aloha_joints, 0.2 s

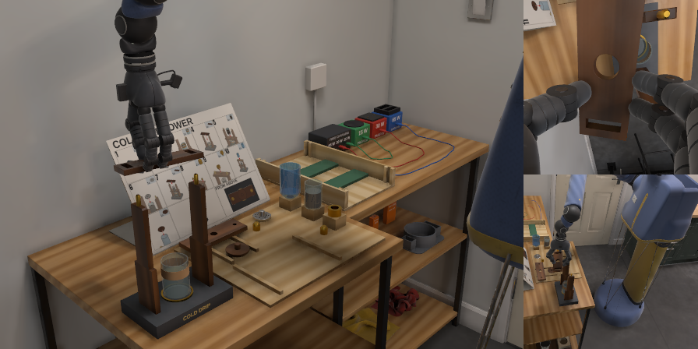R joints 115 -11 -124 76 -57 32 15, 793 259 1106, 0 1 -100, -96 27 0, 39, tips 0 -31 176, 15 30 178, -15 30 178. Torso joints 807. Camera -163 981 1560, 62 -68 -39, -75 -66 -2
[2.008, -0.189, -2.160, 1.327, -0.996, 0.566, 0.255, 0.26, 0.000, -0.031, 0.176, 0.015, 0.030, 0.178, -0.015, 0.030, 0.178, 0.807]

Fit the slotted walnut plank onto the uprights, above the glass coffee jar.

[2.006, -0.222, -2.144, 1.303, -1.009, 0.575, 0.144, 0.16, 0.000, -0.005, 0.165, 0.015, 0.014, 0.173, -0.015, 0.015, 0.174, 0.808]
